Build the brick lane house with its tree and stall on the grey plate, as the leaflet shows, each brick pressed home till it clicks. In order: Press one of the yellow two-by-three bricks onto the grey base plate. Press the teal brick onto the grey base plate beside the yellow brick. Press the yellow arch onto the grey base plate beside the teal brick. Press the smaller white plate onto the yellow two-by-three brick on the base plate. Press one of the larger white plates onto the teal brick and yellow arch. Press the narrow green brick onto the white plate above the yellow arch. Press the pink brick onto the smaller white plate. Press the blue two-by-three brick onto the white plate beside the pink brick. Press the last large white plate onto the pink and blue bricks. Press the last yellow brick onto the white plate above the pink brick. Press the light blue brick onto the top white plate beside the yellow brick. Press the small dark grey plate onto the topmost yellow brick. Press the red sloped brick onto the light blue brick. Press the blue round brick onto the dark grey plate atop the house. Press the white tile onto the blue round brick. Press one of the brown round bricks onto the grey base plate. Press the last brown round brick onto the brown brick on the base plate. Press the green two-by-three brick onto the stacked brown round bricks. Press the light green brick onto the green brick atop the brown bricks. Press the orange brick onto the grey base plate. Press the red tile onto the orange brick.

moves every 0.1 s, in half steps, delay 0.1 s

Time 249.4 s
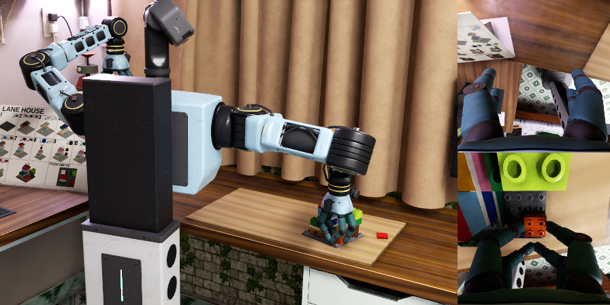C516 R583670634499600503567503426026t519482630i519524631m481506627r481495627e574588562 L413590743500600500594500467112t519566631i519434631m481434631r481566631e365564692

R501494498t500498500i500502500m500502500r500498500
R501488498t500496500i500504500m500504500r500496500e498506499
R499472498t500492500i500508499m500514501r500486501e495506496
R501450498t500490501m500516503r500484503e490508491
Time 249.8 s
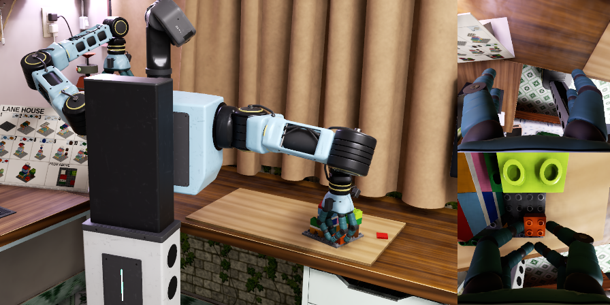C516 R583669634498600502567503426035t519477630i519528631m481511628r481490628e574589561 L414589743500600500594500467112t519566631i519434631m481434631r481566631e365564692

R512418502498494501500t500495501i500501500m500514503r500485503
R529394507495484503500i500497500m500509502r500490502
R564388517490468505500t500501500m500506501r500494501
R598398528487450509500t500501500r500496501
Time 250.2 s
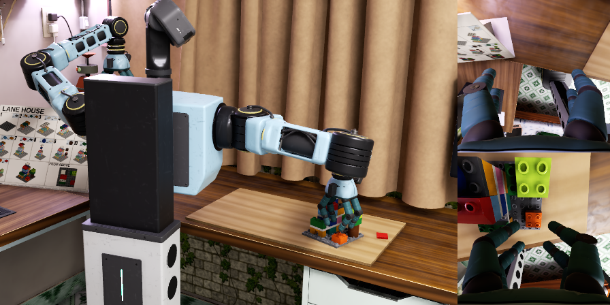C516 R587654635497600500572502431041t519472631i519529631m481525630r481475630e574589561 L414589743500600500594500467112t519566631i519434631m481434631r481566631e365564692

R626430539483436509500
R639466545480428511500
R635512543481430507500
R618548538482438505500
